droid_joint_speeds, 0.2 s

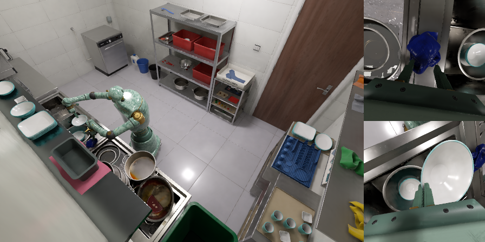R joints 67 61 -38 66 139 -131 54, 518 -477 914, -2 41 -91, 11 91 40, 2. L joints 91 -6 -87 76 95 -106 -65, 530 -102 878, 30 -2 -95, 0 -100 2, 50. Torso joints 253. Base. Camera 620 1387 2499, -46 -46 -76, -71 70 1

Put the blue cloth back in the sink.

[0.00, 0.00, 0.00, 0.00, 0.00, 0.00, 0.01, 1.00, 0.24, 0.17, 0.14, 0.20, 0.03, -0.02, 0.58, 0.49, 0.000, 0.000, 0.000, 0.00]
